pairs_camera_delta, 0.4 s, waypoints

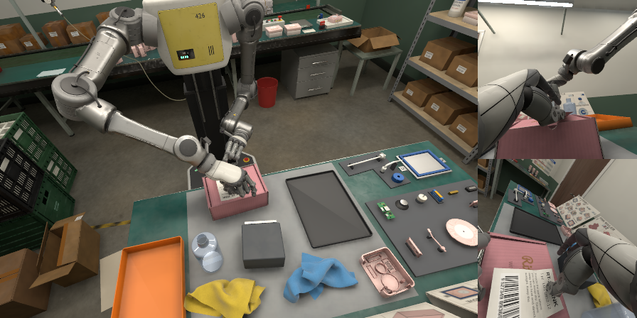R 9 109 759, 28 71 64, 89 5 -44, 44, tips 12 10 133, 16 93 135, 7 47 80, -11 43 72. L -55 17 842, -40 86 -31, -18 26 95, 4, tips 16 -36 134, 17 -65 135, 7 -47 80, -11 -43 71. Base. Camera 733, -9 -69 -72

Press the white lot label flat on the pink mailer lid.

R: position x=-1 y=-5 z=+3 rotation rx=-0.4 ry=+1.0 rz=-1.2 grip=-1 thumb thumb_x=+0 thumb_y=+1 thumb_z=+1 index index_x=+0 index_y=+0 index_z=+0 middle middle_x=+0 middle_y=+0 middle_z=+0 ring ring_x=+0 ring_y=+0 ring_z=-1 | L: position x=+8 y=-19 z=+3 rotation rx=+0.1 ry=+0.0 rz=+0.0 grip=+12 thumb thumb_x=-2 thumb_y=+9 thumb_z=+0 index index_x=-1 index_y=-9 index_z=+0 middle middle_x=+0 middle_y=+0 middle_z=+0 ring ring_x=+0 ring_y=+0 ring_z=-1 | base forward=+0 left=+0 turn_left=+0.0
